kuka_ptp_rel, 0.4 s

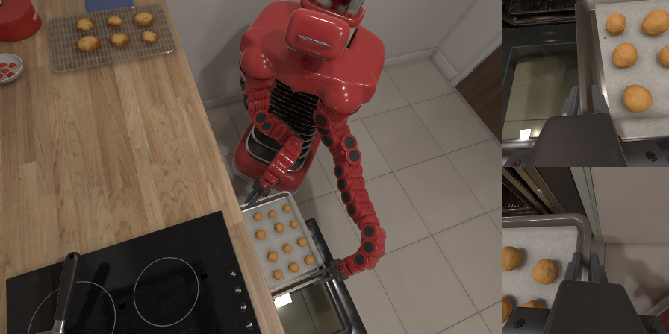R joints -45 8 -26 32 -92 -32 44, 511 7 110, 56 -25 -79, -67 -69 -27, 15. L joints 66 23 -17 8 30 -32 -73, 686 404 109, 47 -47 -74, -69 -72 2, 20. Torso joints 143. Camera 933 91 1382, -42 -11 -90, -42 90 9

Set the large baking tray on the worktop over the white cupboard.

R: PTP_REL {A1 0.24, A2 0.09, A3 -0.63, A4 -0.05, A5 -0.96, A6 0.23, A7 -0.09}
R: GRIP(0.4)
L: PTP_REL {A1 0.00, A2 0.04, A3 -0.02, A4 0.01, A5 0.05, A6 -0.03, A7 0.13}
L: GRIP(0.0)
